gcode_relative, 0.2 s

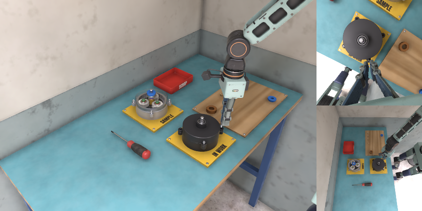R 438 28 961, 0 0 -100, 71 -70 0, 7. Base. Camera 83 720 1583, 56 -57 -60, -72 -70 -1

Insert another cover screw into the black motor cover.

G91 G1 X-0.1 Y-0.1 Z-5.3 A0.0 B0.0 C0.0 S0.0
